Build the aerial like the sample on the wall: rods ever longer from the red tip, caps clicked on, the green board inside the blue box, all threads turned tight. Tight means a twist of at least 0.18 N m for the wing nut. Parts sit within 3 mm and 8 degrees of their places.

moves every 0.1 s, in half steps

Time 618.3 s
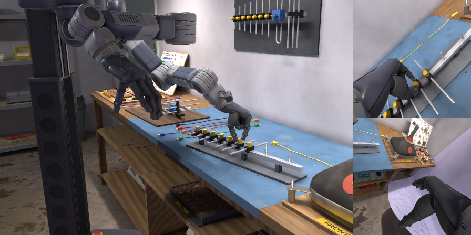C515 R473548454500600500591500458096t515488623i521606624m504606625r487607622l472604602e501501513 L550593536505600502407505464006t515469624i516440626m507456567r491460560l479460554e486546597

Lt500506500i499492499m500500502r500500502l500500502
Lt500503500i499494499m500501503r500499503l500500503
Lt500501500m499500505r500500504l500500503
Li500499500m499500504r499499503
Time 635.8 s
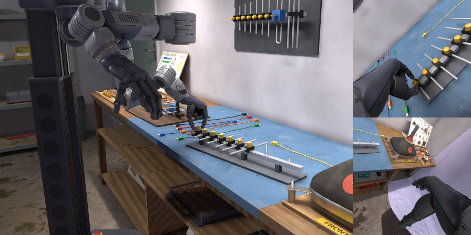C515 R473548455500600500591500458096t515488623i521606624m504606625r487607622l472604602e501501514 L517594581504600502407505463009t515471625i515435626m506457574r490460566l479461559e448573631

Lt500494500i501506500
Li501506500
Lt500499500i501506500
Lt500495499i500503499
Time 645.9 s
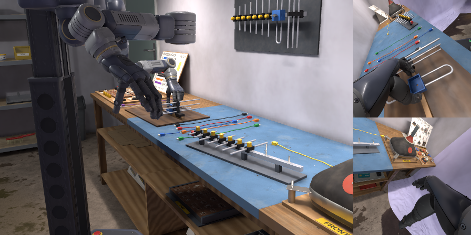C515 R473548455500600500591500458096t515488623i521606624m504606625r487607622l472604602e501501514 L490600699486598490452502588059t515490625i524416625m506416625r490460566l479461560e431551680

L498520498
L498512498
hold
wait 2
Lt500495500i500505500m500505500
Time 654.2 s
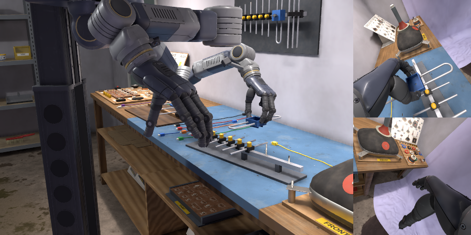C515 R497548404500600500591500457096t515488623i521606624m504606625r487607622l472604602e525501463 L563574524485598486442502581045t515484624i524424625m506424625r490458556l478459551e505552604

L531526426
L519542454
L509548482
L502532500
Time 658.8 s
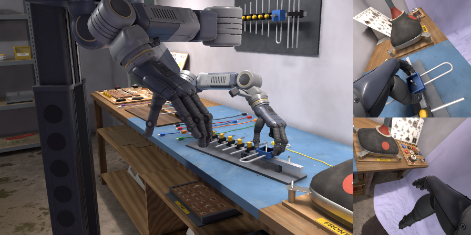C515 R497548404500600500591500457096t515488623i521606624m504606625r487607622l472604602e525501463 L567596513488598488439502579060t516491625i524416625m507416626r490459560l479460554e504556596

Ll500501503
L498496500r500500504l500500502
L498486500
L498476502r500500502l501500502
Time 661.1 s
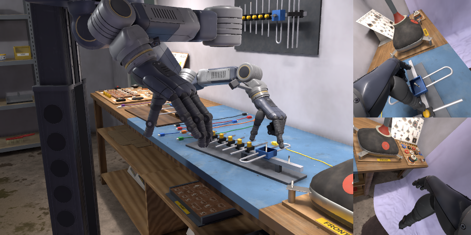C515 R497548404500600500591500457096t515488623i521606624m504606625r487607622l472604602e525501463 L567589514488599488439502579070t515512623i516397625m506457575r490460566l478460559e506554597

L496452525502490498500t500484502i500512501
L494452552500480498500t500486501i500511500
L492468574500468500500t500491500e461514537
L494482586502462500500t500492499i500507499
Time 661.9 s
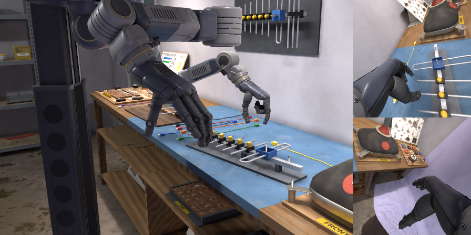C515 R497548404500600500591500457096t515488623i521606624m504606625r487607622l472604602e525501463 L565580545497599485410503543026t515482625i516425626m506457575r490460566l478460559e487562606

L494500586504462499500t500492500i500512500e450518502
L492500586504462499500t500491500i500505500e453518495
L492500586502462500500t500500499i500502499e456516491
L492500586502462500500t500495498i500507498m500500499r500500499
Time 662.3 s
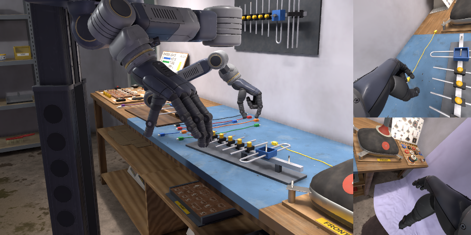C515 R497548404500600500591500457096t515488623i521606624m504606625r487607622l472604602e525501463 L564580564502599486401504515015t515475624i516433625m506457575r490460566l478460559e476566605

L492500586504462499500t500497500i499502500r500500499
L489500585504462499500t500495500i500502500
L485500581502464502500t501490498i501507498m500500497r500500498l501500498
L482498580502464502500t500499500i500499500m500500501r500500501l501501501e476508488
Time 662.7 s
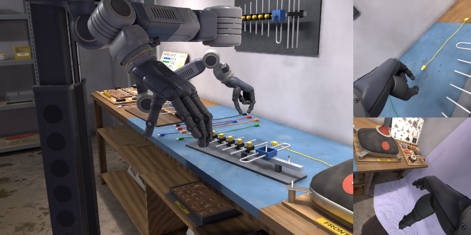C515 R497548404500600500591500457096t515488623i521606624m504606625r487607622l472604602e525501463 L562580582505599489401503487004t516467623i516440624m506457572r490460565l479460558e468569600

L480500580504462499500t500497499i500503499m500500501r500500501l501500500e478506487
L478500580504462499500t499505501i499495501l500500501
L476500579502462502500t500497500i500503500r500500499
L474498577502462502500t500492498i501508498m500500497r500500497l500500498
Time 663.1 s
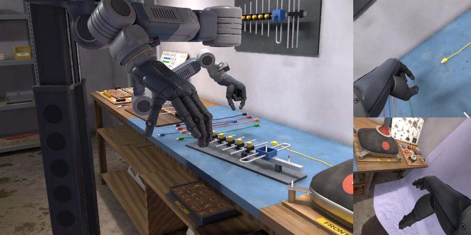C515 R497548404500600500591500457096t515488623i521606624m504606625r487607622l472604602e525501463 L557580600507599492409504459005t515468624i516439624m506457574r490460565l479461559e463571597

L471498573504462501500t500502501i500498501m500500501r500500501l500500501
L469500574504462501500r500500501l500500501
L465500574502462502500i499493502
L463500571502464500500
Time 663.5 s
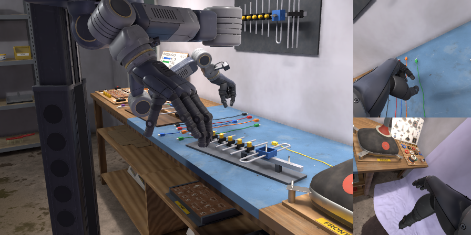C515 R497548404500600500591500457096t515488623i521606624m504606625r487607622l472604602e525501463 L551580616508600497424504435009t515471624i516436625m506457575r490460566l479461560e461572593

L461498571502462500500
L460500569502462502500e495498505
L458500567503462504500
L454500568502462502500
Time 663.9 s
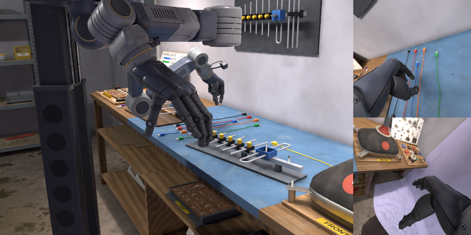C515 R497548404500600500591500457096t515488623i521606624m504606625r487607622l472604602e525501463 L542580632508600500446504416010t515471625i515436625m506457575r490460566l479461560e459572592

L452498566502462502500
L450498565502462502500
L447498563502464502500
L443500564500464502500
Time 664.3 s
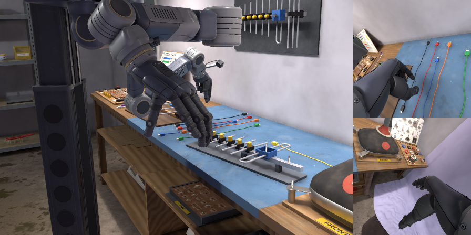C515 R497548404500600500591500457096t515488623i521606624m504606625r487607622l472604602e525501463 L531580646506600503472505404010t515471625i515436625m506457575r490460566l479461560e459572592

L443500564501462504500
L443500562501462504500
L443498562502462502500e498494525
L443498562502462502500e497492529
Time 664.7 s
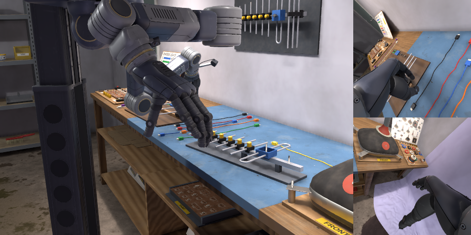C515 R497548404500600500591500457096t515488623i521606624m504606625r487607622l472604602e525501463 L519580660503600505500505400010t515471625i515436625m506457575r490460566l479461560e459571596

L441498562500462502500
L441500562500462502500
L443500562501462504500
L445498561501462504500e515488528
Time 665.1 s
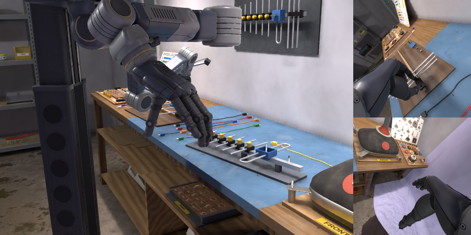C515 R497548404500600500591500457096t515488623i521606624m504606625r487607622l472604602e525501463 L506580674500600506529506404010t515471625i515436625m506457575r490460566l479461560e459569602

L445500560500464502500
L455512548500472502500
L467520534500480502500
L482512517500488500500
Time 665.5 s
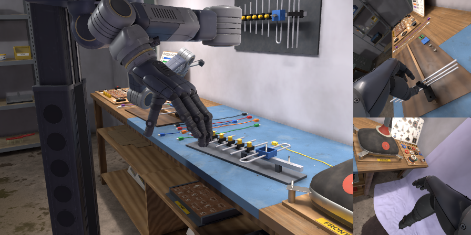C515 R497548404500600500591500457096t515488623i521606624m504606625r487607622l472604602e525501463 L497583683498600505547505412010t515471625i515436625m506457575r490460566l479461560e461567606

hold
hold
L500500498
L500502500
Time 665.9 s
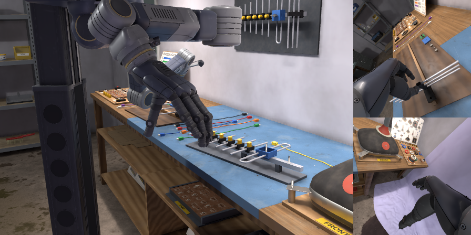C515 R497548404500600500591500457096t515488623i521606624m504606625r487607622l472604602e525501463 L497583683498600505547505412010t515471625i515436625m506457575r490460566l479461560e461567606

L500510500500502500500
L502520500
L500526500
L500526500
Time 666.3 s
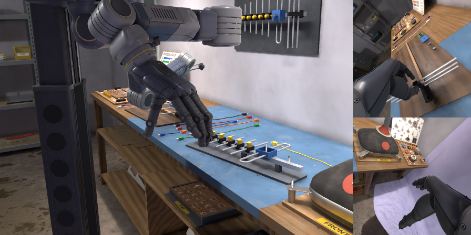C515 R497548404500600500591500457096t515488623i521606624m504606625r487607622l472604602e525501463 L498588683498600505547505412010t515471625i515436625m506457575r490460566l479461560e461568605

L498526500
L498524498
L498514498
hold
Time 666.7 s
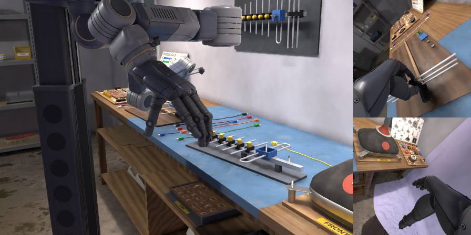C515 R497548404500600500591500457096t515488623i521606624m504606625r487607622l472604602e525501463 L498592683498600505547505412010t515471625i515436625m506457575r490460566l479461560e460569603

hold
Lt500495500i500504500
Lt500494500i500505500
Lt500494500i501505500
Lt500495500i501506500
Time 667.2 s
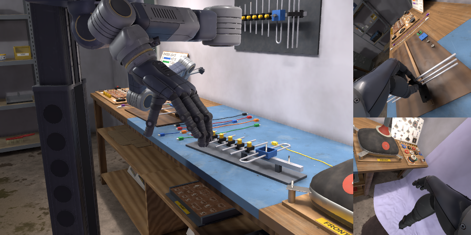C515 R497548404500600500591500457096t515488623i521606624m504606625r487607622l472604602e525501463 L498592683498600505547505412001t515465625i516441626m506457575r490460566l479461560e460569603

Lt500495500i501505500
Lt500499500i500506500
Lt500496498i500504498m500500499
Lt501492497i501507497m500500497r500500497l500500497
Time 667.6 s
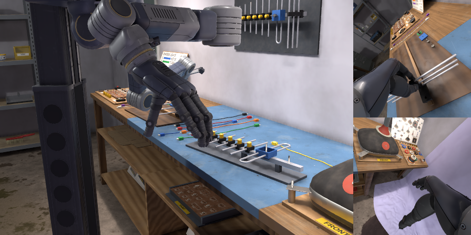C515 R497548404500600500591500457096t515488623i521606624m504606625r487607622l472604602e525501463 L498592683498600505547505412000t515465625i516444626m506457574r490460566l479461560e460568603

L498498498t501491497l501500497
L498484500t500490498i501508498m500500497r500500497
L498470500m500500497r500500497l501499498
L500464500t501491498m500500497l500500498
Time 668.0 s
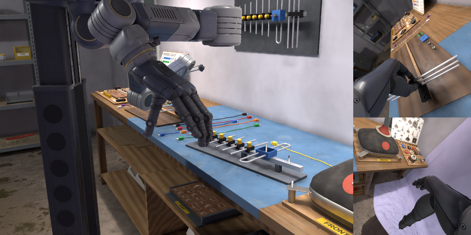C515 R497548404500600500591500457096t515488623i521606624m504606625r487607622l472604602e525501463 L498588683498600505547506412000t515463625i516443626m506457570r490460562l479460556e461568604

L498466498
L498478498m500500497r500500497l500500498
hold
hold
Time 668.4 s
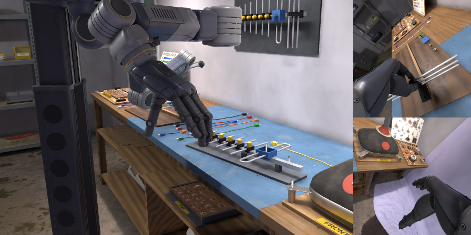C515 R497548404500600500591500457096t515488623i521606624m504606625r487607622l472604602e525501463 L498585683498600505547505412000t515463625i516443626m507456567r490460559l479460554e461567606

Lm500500497r500499499l500499499
L498494500500502500500
L501472496
L506448487500506500500m500499499r499499499l500499499e501492520
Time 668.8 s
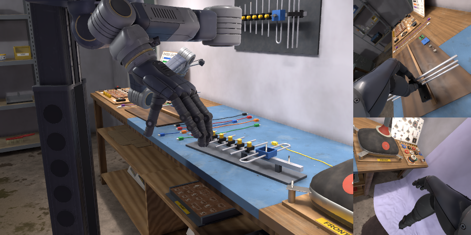C515 R497548404500600500591500457096t515488623i521606624m504606625r487607622l472604602e525501463 L499581683498600505545505411000t515463625i516443626m507456565r490459558l478459553e461567606

L523442464500518500500e500496512
L539450441500528500500e502502498
L551470425500534500500
L554488420500538500500
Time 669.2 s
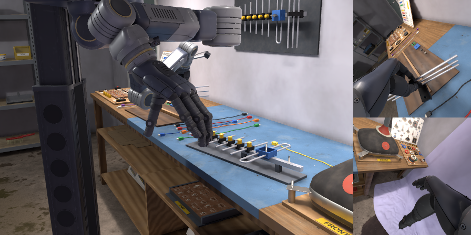C515 R497548404500600500590500457096t515488623i521606624m504606625r487607622l472604602e525501463 L508572670499600506525506403000t515463625i516443626m507455564r490458557l478458552e462567606

L556496420500540498500
L556498422498538498500
L556500422498538500500
L554500420500538500500
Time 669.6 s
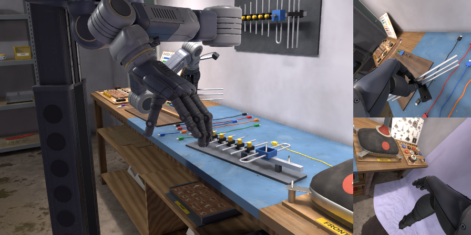C515 R497548404500600500591500457096t515488623i521606624m504606625r487607622l472604602e525501463 L521572652500600506496506400000t515463625i516443626m507455564r490458557l478458552e462570599

L554498420500538498500e499504484
L554498420498538498500e501502492
L554500422498538500500e505502495
L554500422500540500500e508502497
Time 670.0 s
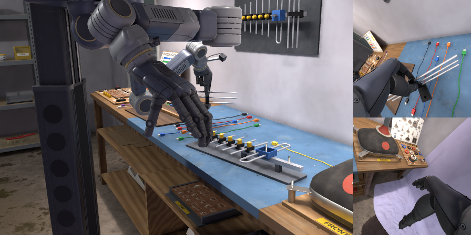C515 R497548404500600500591500457096t515488623i521606624m504606625r487607622l472604602e525501463 L533572635502600505467505406000t515463625i516443626m507455564r490458557l478458552e463571596

L552498421500538498500e508500501
L552498419498538498500
L550498419498538500500
L548500419500538500500
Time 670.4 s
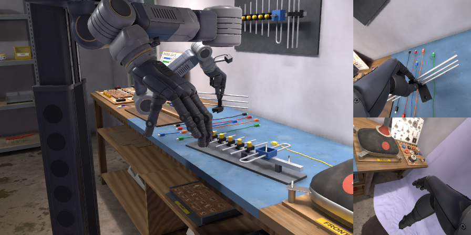C515 R497548404500600500591500457096t515488623i521606624m504606625r487607622l472604602e525501463 L545572617503600504442505419000t515463625i516443626m507455564r490458557l478458552e465571597

L546500418500538498500
L544498418498538498500
L541498416498538500500
L539498415498540500500e529490518
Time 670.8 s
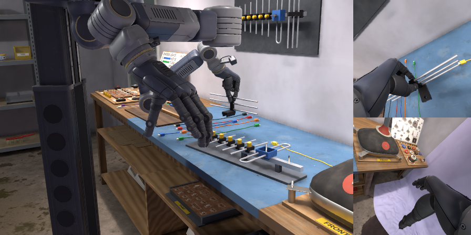C515 R497548404500600500591500457096t515488623i521606624m504606625r487607622l472604602e525501463 L555572599504600502421505439000t515463625i516443626m507455564r490458557l478458552e470569599

L537498415500540498500e529488518
L535498415500538498500e533488515
L535500413498538498500e538486512
L532498410498538500500e542486511
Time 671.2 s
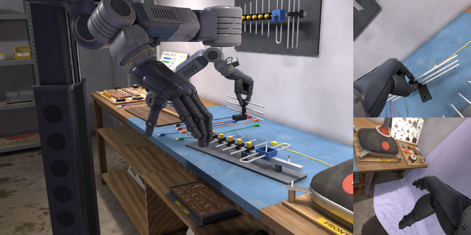C515 R497548404500600500591500457096t515488623i521606624m504606625r487607622l472604602e525501463 L563572580505600501407505465000t515463625i516443626m507455564r490458557l478458552e478567602

L530498410498538500500e546484507
L528498410498538498500e545482503
L526498411500538498500e547480501
L524498409500538498500e550478496
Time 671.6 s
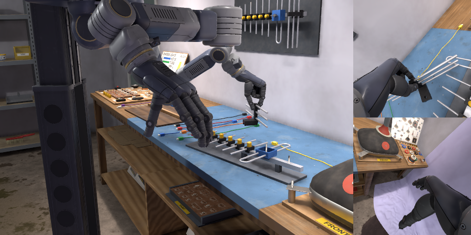C515 R497548404500600500591500457096t515488623i521606624m504606625r487607622l472604602e525501463 L569572559505600499400505493000t515463625i516443626m507455564r490458557l478458552e488562603

L522498407498538500500e551478492
L519498406498538500500e551476488
L519498406498538498500e552474484
L519498406498538498500
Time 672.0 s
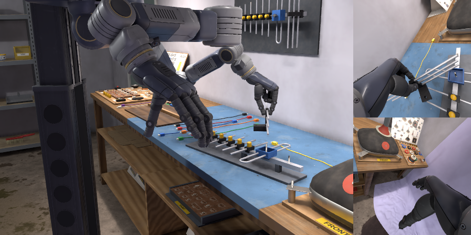C515 R497548404500600500591500457096t515488623i521606624m504606625r487607622l472604602e525501463 L574572538504600498402504522000t515463625i516443626m507455564r490458557l478458552e500557601

L520498408498538500500
L520498408498538500500
L519498406500538498500
L519498406500538498500
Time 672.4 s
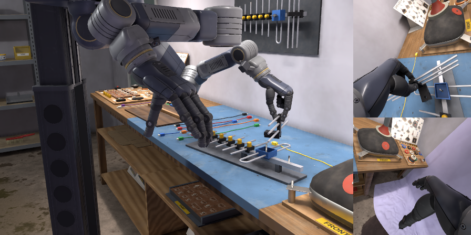C515 R497548404500600500590500457096t515488623i521606624m504606625r487607622l472604602e525501463 L579572517503600497413504549000t515463625i516443626m507455564r490458557l478458552e511551594

L520498408498538500500e548460458
L520498408498538500500e547456452
L520498408498538498500
L518502412498538498500
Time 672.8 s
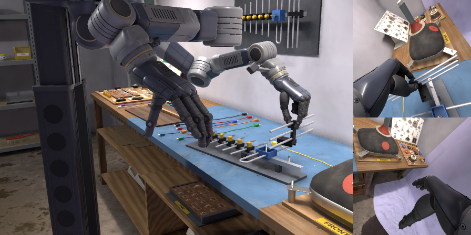C515 R497548404500600500590500457096t515488623i521606624m504606625r487607622l472604602e525501463 L583572497501600496430504572000t515463625i516443626m507455564r490458557l478458552e521542582

L514522435498528498500
L508538464498514498500
L502530489500506500500
hold
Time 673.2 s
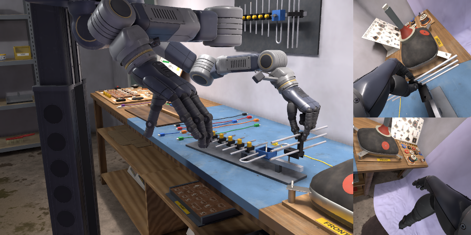C515 R497548404500600500591500457096t515488623i521606624m504606625r487607622l472604602e525501463 L585578489500600496439503579000t515463625i516443626m507455564r490458557l478458552e523539574

hold
L498498502
L498500502
L496504503500498498500
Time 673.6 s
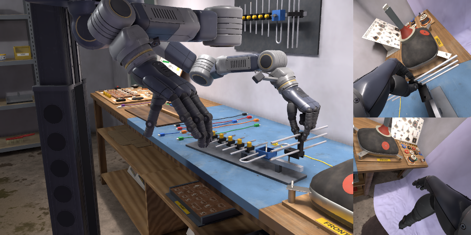C515 R497548404500600500590500457096t515488623i521606624m504606625r487607622l472604602e525501463 L585578489501600496438504579000t515463625i516443626m507455564r490458557l478458552e523539574

L496506503499496496500
L496504503
hold
hold
